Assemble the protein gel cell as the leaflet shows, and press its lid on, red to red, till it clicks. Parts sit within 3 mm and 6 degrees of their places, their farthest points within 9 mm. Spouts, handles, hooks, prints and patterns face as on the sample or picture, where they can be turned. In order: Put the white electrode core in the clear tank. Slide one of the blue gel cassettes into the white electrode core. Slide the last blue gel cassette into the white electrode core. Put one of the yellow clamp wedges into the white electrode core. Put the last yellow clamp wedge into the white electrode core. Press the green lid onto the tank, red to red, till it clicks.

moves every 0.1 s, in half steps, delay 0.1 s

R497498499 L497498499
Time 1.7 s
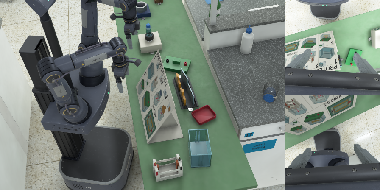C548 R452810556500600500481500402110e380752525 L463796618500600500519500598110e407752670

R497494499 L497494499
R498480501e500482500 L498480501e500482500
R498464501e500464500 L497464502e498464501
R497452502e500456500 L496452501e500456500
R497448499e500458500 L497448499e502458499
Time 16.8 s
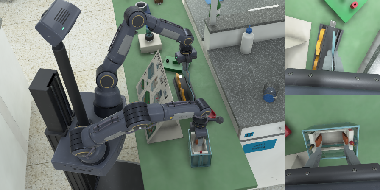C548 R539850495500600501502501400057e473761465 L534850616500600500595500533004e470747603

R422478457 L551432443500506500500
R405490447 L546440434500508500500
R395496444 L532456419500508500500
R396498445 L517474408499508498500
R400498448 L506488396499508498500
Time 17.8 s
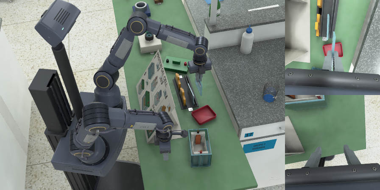C548 R498844474500600501502501400057e439740448 L546832571500600500598500520004e475746588

L495498387499508498500
L494498390500508500500
L495498387500508500500
L495498387500508500500
L494498390500508500500
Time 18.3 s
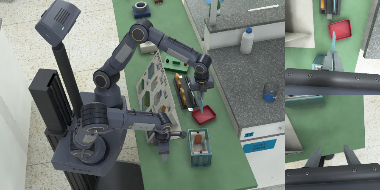C548 R497844473500600501502501400057e438740448 L545832541500600500599500513004e479747574

L493498388499508498500
L494498390499508498500
L493498392498508501500
L494500400498506501500
L496500413499506498500
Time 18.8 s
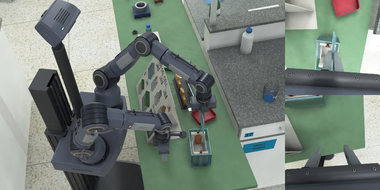C548 R497844473500600501502501400057e438740448 L544832511500600500600500505004e484753557

L496498435
L496498459500502500500
L497498482
hold
hold
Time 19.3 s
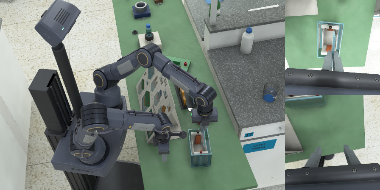C548 R497844473500600501502501400057e438740448 L544832496500600500600500502004e486759547

hold
hold
L498498504
R498498504 L499498506
L499498506
hold
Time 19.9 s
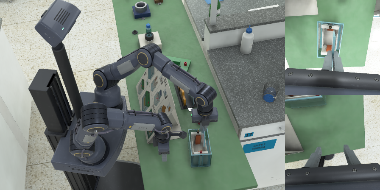C548 R497844473500600501502501400057e438740448 L544832496500600500600500502004e486759547

R498500501
hold
L498502501
L498506501
L498514504
L498524504
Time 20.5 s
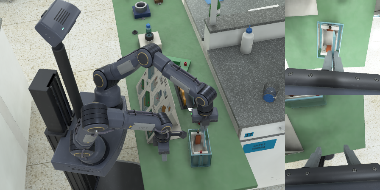C548 R497844473500600501502501400057e438740448 L544833496500600500600500502004e486759547

L499530503
L498534501
L498536501
L497538502
L498540501
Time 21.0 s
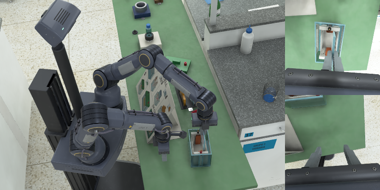C548 R497844473500600501502501400057e438740448 L544842497500600500600500502004e488761547

L498546501
L498552501
L498554501
L498550501
L497542502
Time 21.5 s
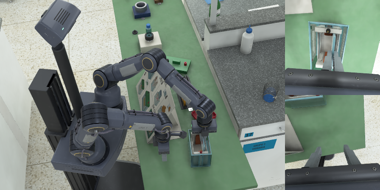C548 R497844473500600501502501400057e438740448 L544855497500600500600500502004e491765545

L497530502500502500510
L498516501500502500509
L498506501
hold
hold
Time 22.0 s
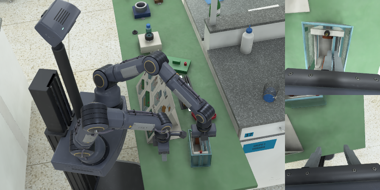C548 R497844473500600501502501400057e438740448 L544862497500600500600500501009e492768544

hold
hold
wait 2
L498488501
L498476501
L498458501
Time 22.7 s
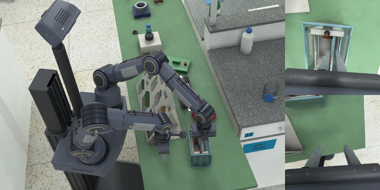C548 R497844473500600501502501400057e438740448 L544861497500600500600500501013e492768545

L496444505500500500513
L495440518500498500500
L496444537
L494464565500496500500
L494480589500494500500
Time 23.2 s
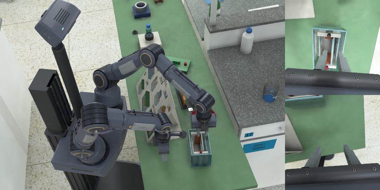C548 R497844473500600501502501400057e438740448 L543847502500600500600500502026e489761549

L492494608500492500500
L489500614500492500500
L489504614500492500500
L491508616500492500500
L490510612500494500500e480482553
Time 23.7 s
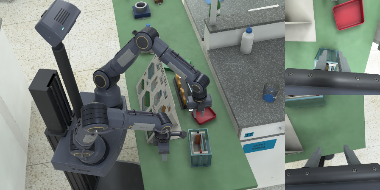C548 R497844473500600501502501400057e438740448 L541847531500600500600500510026e484752567

L490510612500494500500
L490510612500492500500
R498498501 L489512614501492502500
L491512616503492501500
L491512613502492499500
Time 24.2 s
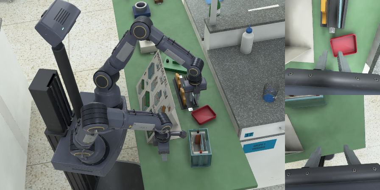C548 R497844473500600501502501400057e438740448 L539850561500600500599500516026e478748582

L491510603500494500500
L490510595500494500500
L492506566500496500500
L495504542
L499500520
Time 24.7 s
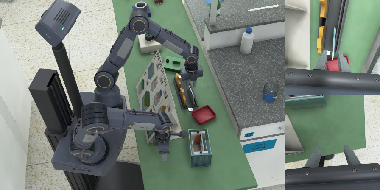C548 R497844473500600501502501400057e438740448 L537853585500600500598500521026e475747593

L497498507502498499500
L497498499
L499498498500500500500
hold
hold
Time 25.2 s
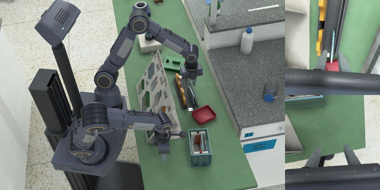C548 R497844473500600501502501400057e438740448 L538853586500600500598500522026e475748594

hold
hold
L496498498
L497498495
hold
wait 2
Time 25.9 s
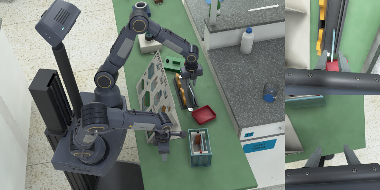C548 R497844473500600501502501400057e438740448 L537853586500600500598500522026e475747593

L498508501
L498518501
L497532502
L497540502500498500500
L497542499
L497536499500500500474
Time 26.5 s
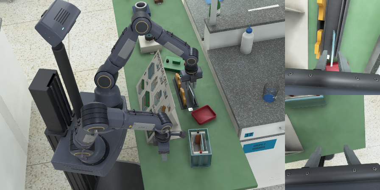C548 R497844473500600501502501400057e438740448 L537860586500600500597500522026e478750593

L497526499
L497512499
L497504499
hold
hold
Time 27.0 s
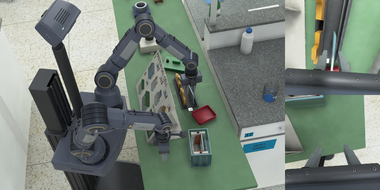C548 R497844473500600501502501400057e438740448 L537866586500600500597500522026e481752593

hold
hold
hold
L499488498
L499476498
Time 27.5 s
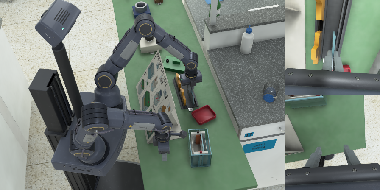C548 R497844473500600501502501400057e438740448 L537866586500600500597500522004e481752593

L499456498
L497442492
L496434476
L496436456500502500500
L498442431500506500500
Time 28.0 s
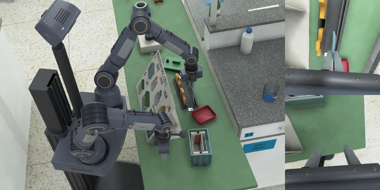C548 R497844473500600500502500400057e438740448 L537854584500600500597500522004e475748593

L499450411500508500500
L497454397500508500500
L495456394500506500500
L495456391500506500500
L496458393500508500500
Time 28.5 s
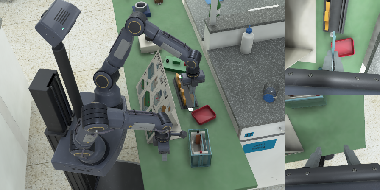C548 R497844473500600500502500400057e438740448 L537841560500600500599500516004e473744585

L497466390500508500500
L497476390500508500500
L497486387500508500500
L497492387499508498500e521518432
L496498386497508499500e520522427
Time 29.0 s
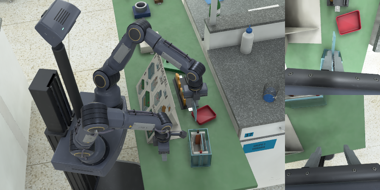C548 R497844473500600500502500400057e438740448 L537833531500600501600500509004e477746572

L496498386497506499500e521526429
L496498393500506500500
L497498405500506500500
L496500432
L498500458499502498500
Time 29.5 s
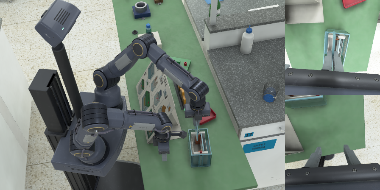C548 R497844473500600501502501400057e438740448 L536833502499600500600501503004e481753553

L497498482499502498500
L498498497
hold
L499498503
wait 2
L498498504
hold
